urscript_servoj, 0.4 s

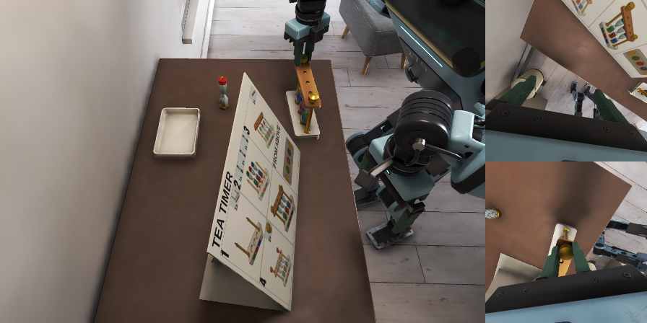R joints 154 39 -104 121 -68 84 152, 422 -147 152, 0 0 -100, -96 -27 0, 25. L joints 156 59 -102 102 108 -101 43, 494 337 207, 0 0 -100, 0 -100 0, 110. Torso joints 279. Base. Camera 847 589 809, -19 -56 -80, -94 33 -1
servoj([2.6900, 0.6868, -1.8067, 2.1075, -1.1812, 1.4602, 2.6482]) # right
rq_move(198) # right
servoj([2.7206, 1.0313, -1.7873, 1.7876, 1.8929, -1.7562, 0.7570]) # left
rq_move(0) # left
set_torso([0.279])
set_base([0.000, 0.000, 0.0000])

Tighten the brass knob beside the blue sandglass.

servoj([2.6518, 0.6915, -1.7631, 2.1075, -1.1993, 1.4923, 2.3640]) # right
rq_move(169) # right
set_base([0.000, 0.000, 0.0001])
